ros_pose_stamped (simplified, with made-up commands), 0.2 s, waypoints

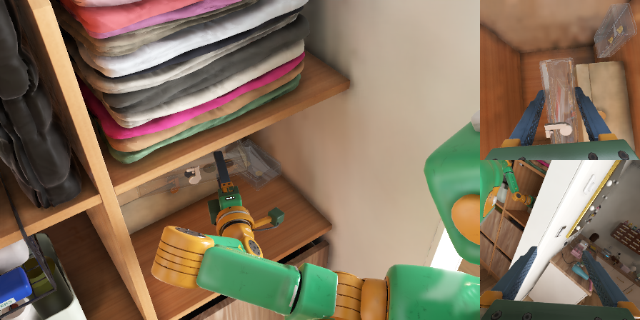R 290 -292 1292, 39 90 -18, 87 -29 40, 80. L 402 439 1184, 91 41 -2, -2 -1 -100, 51. Camera -284 208 1891, 70 19 -69, 22 -98 -5
right_pose: {position: {x: 0.2901, y: -0.2924, z: 1.2924}, orientation: {x: -0.539, y: -0.547, z: -0.597, w: 0.232}}
right_gripper: {position: 0.0800}
left_pose: {position: {x: 0.4017, y: 0.4390, z: 1.1845}, orientation: {x: -0.600, y: 0.387, z: -0.380, w: 0.588}}
left_gripper: {position: 0.0515}

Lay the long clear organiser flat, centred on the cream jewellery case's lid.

right_pose: {position: {x: 0.2900, y: -0.2925, z: 1.2924}, orientation: {x: -0.539, y: -0.548, z: -0.597, w: 0.231}}
left_pose: {position: {x: 0.4420, y: 0.5022, z: 1.1878}, orientation: {x: -0.620, y: 0.351, z: -0.341, w: 0.614}}
left_gripper: {position: 0.0467}
